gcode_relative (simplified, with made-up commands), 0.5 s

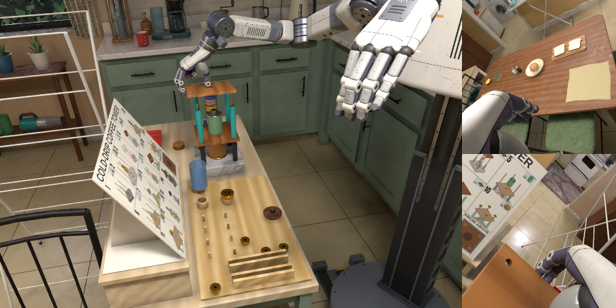R 384 -645 344, -1 -2 -100, 89 -45 0, 58, tips 16 9 125, 23 82 125, 6 82 125, -10 42 56, -22 42 51. L 539 57 562, 0 0 -100, -100 0 0, 96, tips 15 12 123, 21 -106 124, 4 -106 125, -13 -107 122, -28 -104 102. Base. Camera 999 305 773, -53 -67 -52, -76 64 -5

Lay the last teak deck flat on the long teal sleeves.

T1 G91 G1 X-32.2 Y-29.6 Z-26.5 A-5.5 B2.7 C-2.5 S43.6
T1 M100 (thumb) -1.4 0.5 -0.8
T1 M100 (ring) 0.1 1.1 -1.2
